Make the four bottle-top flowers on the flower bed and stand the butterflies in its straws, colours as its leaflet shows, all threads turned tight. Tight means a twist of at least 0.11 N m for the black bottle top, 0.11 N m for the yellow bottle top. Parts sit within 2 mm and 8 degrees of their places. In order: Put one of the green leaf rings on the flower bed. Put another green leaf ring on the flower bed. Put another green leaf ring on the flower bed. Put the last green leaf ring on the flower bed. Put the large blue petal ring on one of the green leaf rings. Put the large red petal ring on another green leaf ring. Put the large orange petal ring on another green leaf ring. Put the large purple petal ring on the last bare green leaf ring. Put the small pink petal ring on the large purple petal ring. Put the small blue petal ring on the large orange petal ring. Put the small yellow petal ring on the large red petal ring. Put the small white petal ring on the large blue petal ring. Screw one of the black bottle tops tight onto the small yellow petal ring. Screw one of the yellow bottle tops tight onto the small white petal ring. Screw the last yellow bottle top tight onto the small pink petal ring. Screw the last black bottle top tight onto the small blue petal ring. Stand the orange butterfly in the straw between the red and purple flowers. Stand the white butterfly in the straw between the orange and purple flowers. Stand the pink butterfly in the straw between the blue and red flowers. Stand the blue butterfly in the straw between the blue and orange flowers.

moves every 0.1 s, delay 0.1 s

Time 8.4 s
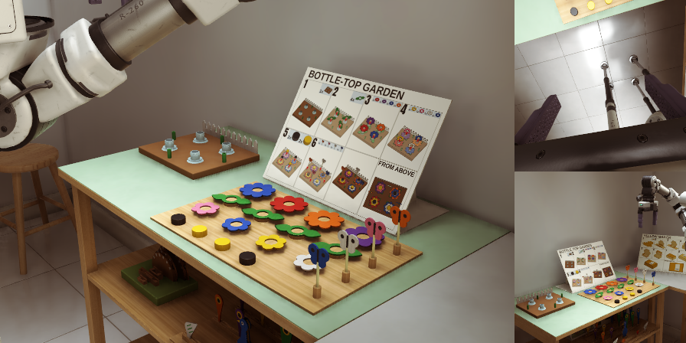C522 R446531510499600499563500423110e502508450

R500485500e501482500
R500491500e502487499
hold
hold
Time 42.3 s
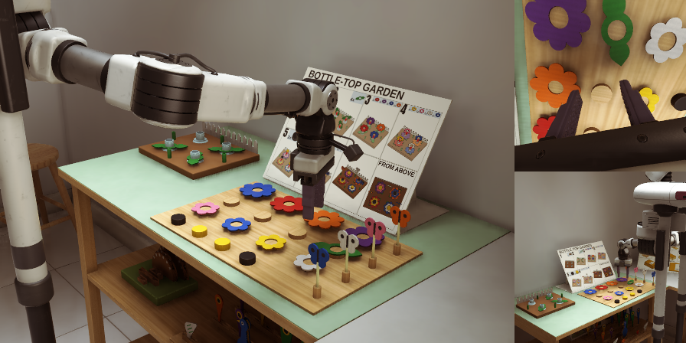C522 R534634529500600501460501408050e475555464

R522512469499503499500
R512516483
R504515494
R501509500
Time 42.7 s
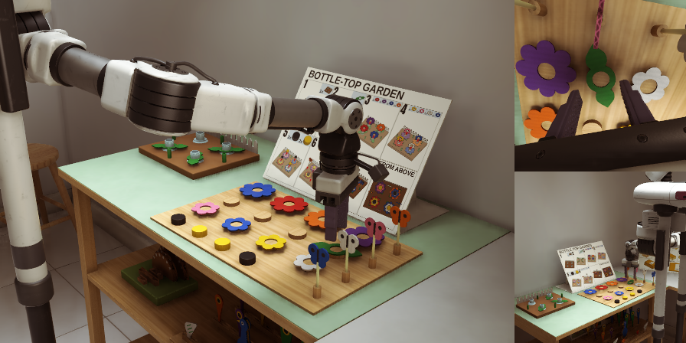C522 R542639518500600500457500410050e473558463

hold
R500500500
hold
R500501500
R500504500
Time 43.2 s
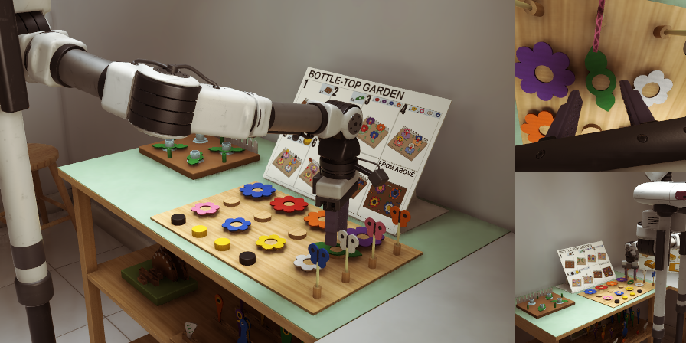C522 R542641518500600500457500410050e473559463

R499507499
R499512499
R499515499
R499513500
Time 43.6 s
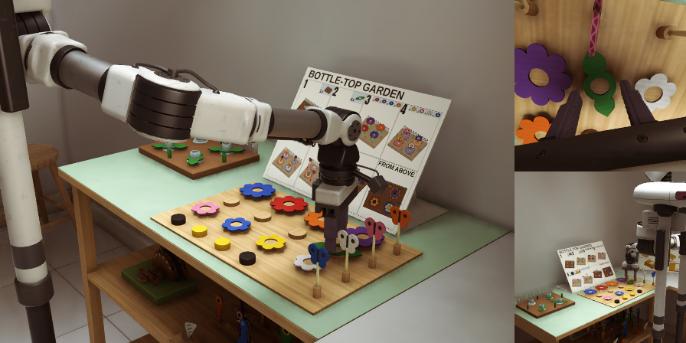C522 R542645518500600500457500410050e473560464

R500508500
R500504500
R500502500500500500483
hold
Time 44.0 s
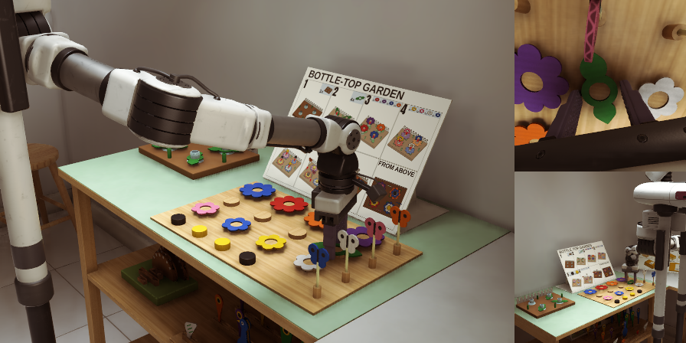C522 R542648518500600500457500410050e473562464

hold
hold
R500499500
R500493500
